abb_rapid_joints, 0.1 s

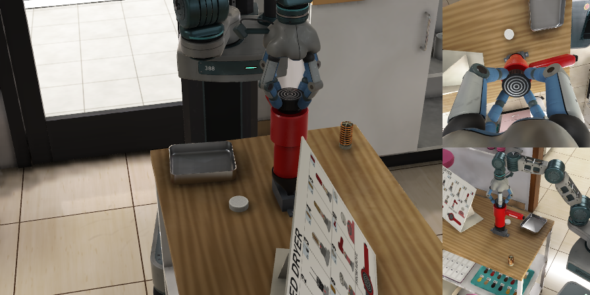R joints 10 -35 31 63 -1 86 -106, 636 160 258, 0 0 -100, -66 75 0, 50, tips 0 -34 157, 35 0 158, 0 35 157, -35 0 157. Torso joints 587. Base. Camera 1844 56 901, -84 -2 -53, -1 100 -3
MoveAbsJ [10.4,-34.9,31.2,63.0,-1.2,86.0,-105.9], vmax, fine, tool0;
g_MoveTo 50.2;
Set_thumb [0.0,-34.1,157.2];
Set_index [34.9,0.0,157.5];
Set_middle [0.0,35.1,157.1];
Set_ring [-35.1,0.0,157.3];
Set_torso [587.1];
Set_base [0.0,0.0,0.0];

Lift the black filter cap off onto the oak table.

MoveAbsJ [9.9,-34.8,29.3,63.2,-1.6,87.7,-104.0], vmax, fine, tool0;
g_MoveTo 35.6;
Set_thumb [0.0,-13.0,148.7];
Set_index [3.9,0.0,142.9];
Set_middle [0.0,6.0,143.5];
Set_ring [-5.0,0.0,142.8];
Set_base [0.1,0.0,0.0];
